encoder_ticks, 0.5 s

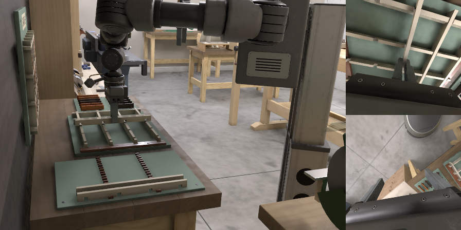R joints -24 136 26 128 -58 27 157, 400 -382 264, 0 0 -100, 0 100 0, 110. L joints 94 12 -111 90 -70 4 18, 533 109 41, 0 0 -100, 51 -86 0, 7. Torso joints 796. Camera 101 1230 437, 19 -93 -30, -98 -21 4
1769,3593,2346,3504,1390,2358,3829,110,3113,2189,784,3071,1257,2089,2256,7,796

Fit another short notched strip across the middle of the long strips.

1769,3593,2346,3504,1390,2358,3829,110,3092,2186,775,3054,1270,2074,2244,0,796
